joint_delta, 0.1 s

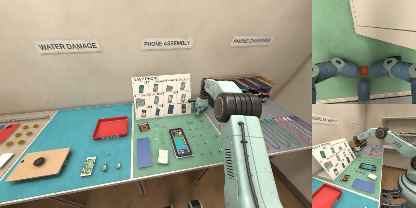R joints 20 44 57 4 69 17, 587 -222 4, 0 0 -100, 78 -63 0, 18, tips 0 -17 133, 15 8 132, -14 8 132. Torso joints 169. Base. Camera 64 196 576, 76 -12 -64, -16 -99 0

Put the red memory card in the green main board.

R500502503500494500501t500500500i500500500m500500500 B500500500
